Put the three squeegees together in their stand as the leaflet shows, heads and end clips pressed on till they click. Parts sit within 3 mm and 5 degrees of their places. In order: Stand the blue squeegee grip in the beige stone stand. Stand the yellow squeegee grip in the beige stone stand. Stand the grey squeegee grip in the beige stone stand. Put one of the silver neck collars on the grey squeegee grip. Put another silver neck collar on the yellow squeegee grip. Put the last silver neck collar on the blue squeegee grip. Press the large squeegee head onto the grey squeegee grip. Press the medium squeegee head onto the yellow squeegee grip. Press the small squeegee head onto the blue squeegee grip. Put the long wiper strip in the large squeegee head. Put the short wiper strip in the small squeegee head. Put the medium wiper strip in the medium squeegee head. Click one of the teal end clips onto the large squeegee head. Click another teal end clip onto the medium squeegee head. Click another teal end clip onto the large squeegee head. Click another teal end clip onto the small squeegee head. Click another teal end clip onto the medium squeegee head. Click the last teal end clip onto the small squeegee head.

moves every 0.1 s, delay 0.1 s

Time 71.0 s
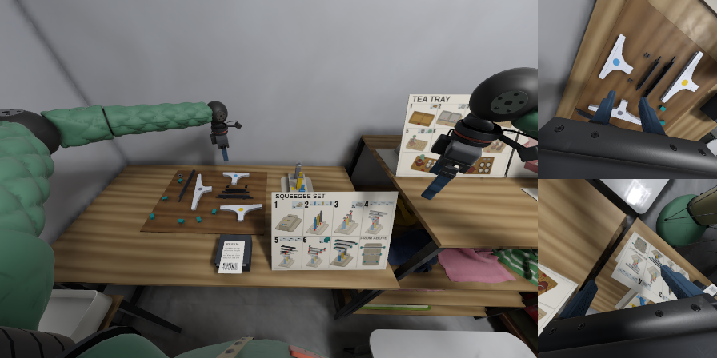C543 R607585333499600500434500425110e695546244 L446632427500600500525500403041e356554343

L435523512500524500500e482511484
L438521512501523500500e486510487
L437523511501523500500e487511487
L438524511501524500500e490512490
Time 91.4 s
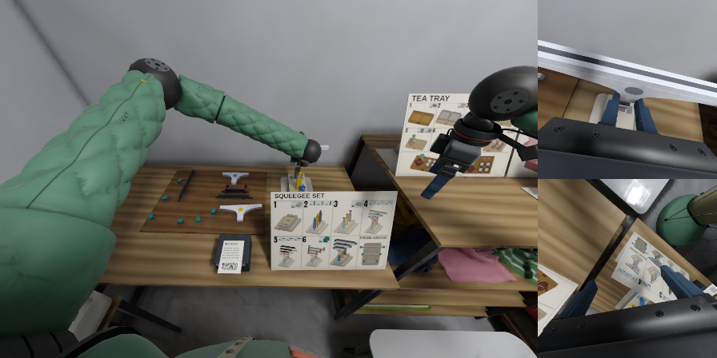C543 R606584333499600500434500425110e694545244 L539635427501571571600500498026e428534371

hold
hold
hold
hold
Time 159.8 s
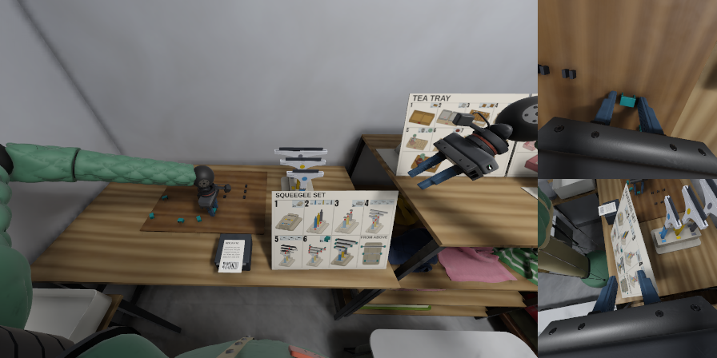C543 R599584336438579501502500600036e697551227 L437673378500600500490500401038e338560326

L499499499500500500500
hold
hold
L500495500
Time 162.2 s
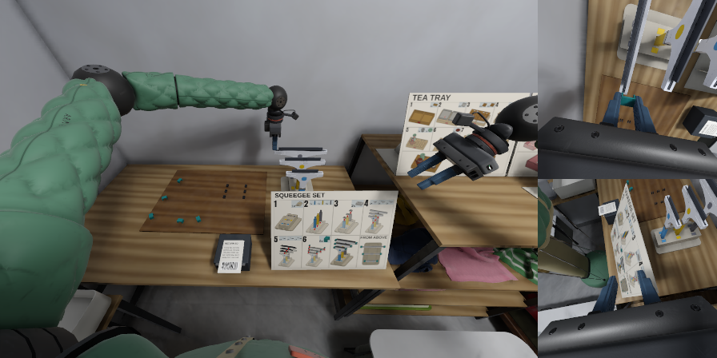C543 R598585336438579501502500600036e696551226 L509617427500600500498500400022e399537365

L502504501
L499502499500499500500
hold
hold
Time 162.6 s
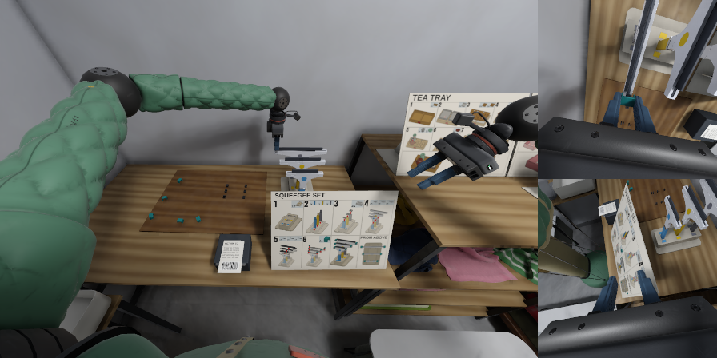C543 R598584336438579501502500600036e696551227 L511618428500600500499500400022e402538366

hold
L498499499
L498500499
L497501499
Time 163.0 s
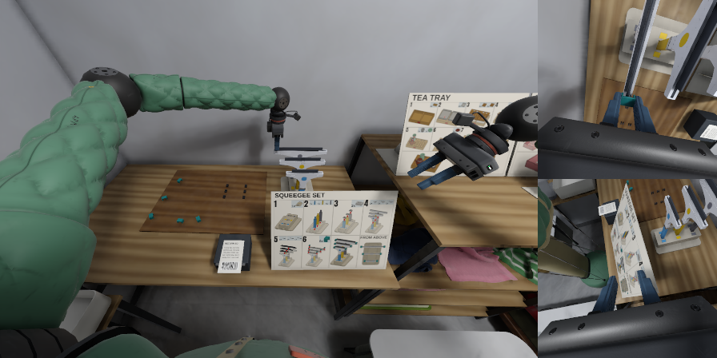C543 R598585336438579501502500600036e696551226 L511618428500600500499500400022e402538366

L497502499500501499500
L497502499
L498502499
L499503499
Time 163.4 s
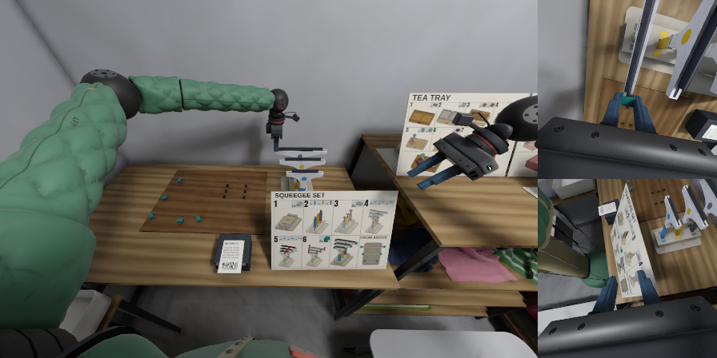C543 R598585336438579501502500600036e696551227 L510620428500600500498500400022e401539366

L500504499
L499504499
L499504499
L499504499e509503503
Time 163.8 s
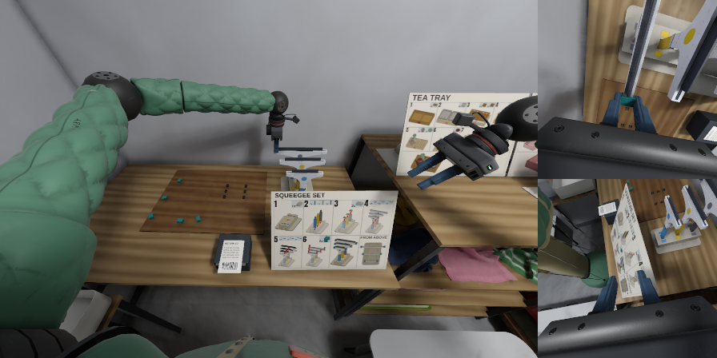C543 R598585336438579501502500600036e696551226 L510622428500600500498500400022e401540366

L498504499500500499500e506503502
L497503499500500498500e503509502
L497503499500500497500e500511501
L497504499500500496500
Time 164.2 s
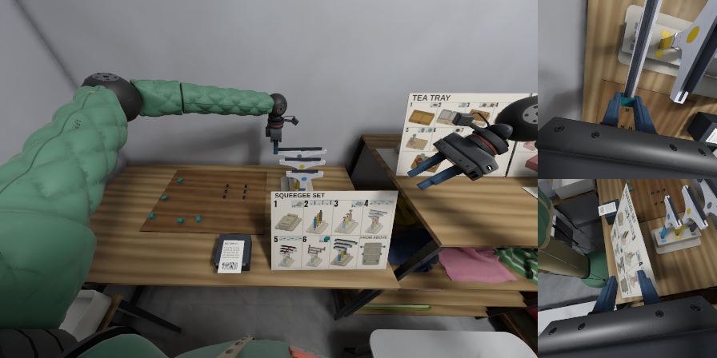C543 R598585336438579501502500600036e696551227 L510624429502600500498500400022e401541366

L498504499500500496500
L498505499500500496500
L498505499500500496500
L499505499500500496500
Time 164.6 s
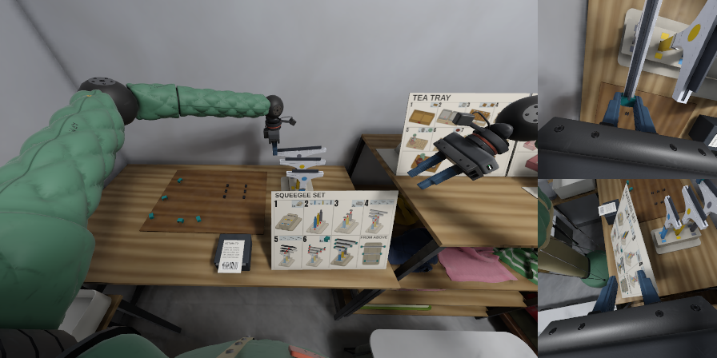C543 R598584336438579501502500600036e696551227 L509626429508600500498500400022e398543366

L499506499500500497500
L499507498500500497500
L500507498500500496500
L500507498500500496500
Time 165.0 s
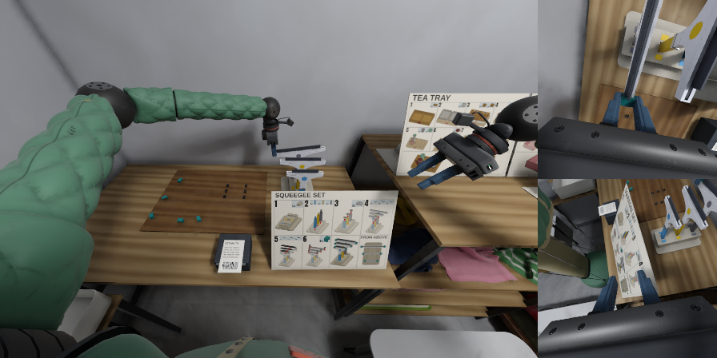C543 R598584336438579501502500600036e697551227 L508627429512599500498500400022e395546365

L500508498
L501508499
L499499499500500500500
hold
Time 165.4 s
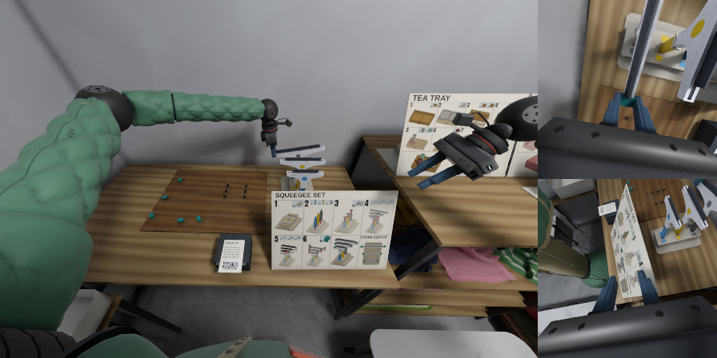C543 R599584336438579501502500600036e697551227 L508628429514599500498500400022e394548365

hold
hold
hold
hold
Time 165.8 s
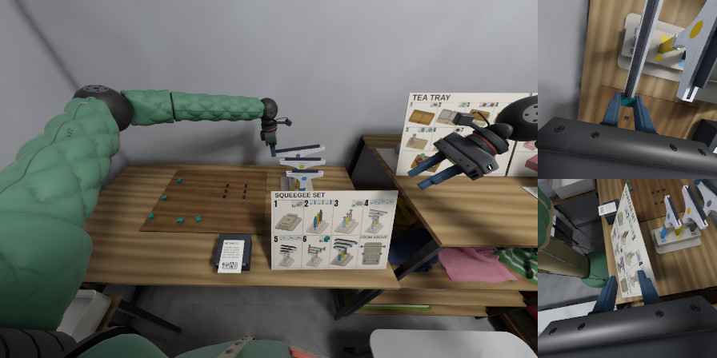C543 R598584336438579501502500600036e696551227 L508628429514599500499500400022e393547364

L501499499
L503496499500500503500
L506492498500500506500
L506490498500500507500
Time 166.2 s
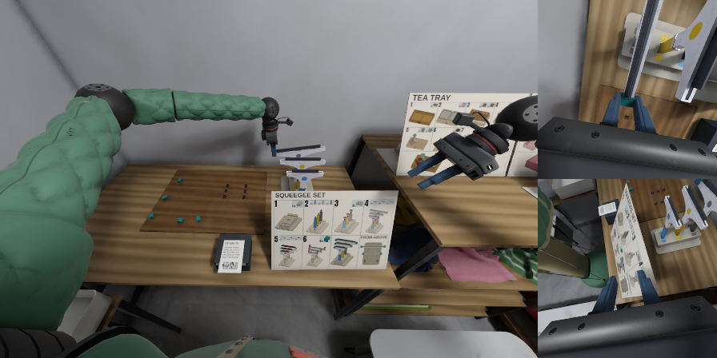C543 R598584336438579501502500600036e697551227 L509627429512599500499500400022e394547364

L504491498500500508500
L502493499500500506500
L501494499500500505500
hold
